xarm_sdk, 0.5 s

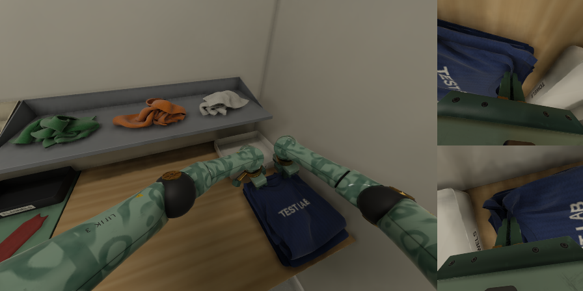R 575 -316 85, 11 -30 -95, -93 -35 0, 4. L 516 -171 87, 11 -30 -95, 94 35 0, 3. Base. Head 0 40. Camera 133 0 641, 76 0 -64, 0 -100 0
right.set_servo_cartesian([574.8, -316.4, 85.4, 179.8, -18.5, -69.2])
right.set_gripper_position(33)
left.set_servo_cartesian([515.8, -171.2, 86.5, -179.9, 18.4, 110.6])
left.set_gripper_position(21)
base.move(0.0, 0.0, 0.0)
head.move(0.0, 40.1)

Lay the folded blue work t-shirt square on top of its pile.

right.set_servo_cartesian([576.3, -316.6, 88.8, 179.8, -18.4, -69.5])
right.set_gripper_position(35)
left.set_servo_cartesian([517.3, -170.4, 90.0, -179.9, 18.4, 110.6])
left.set_gripper_position(24)
base.move(0.1, 0.0, 0.0)
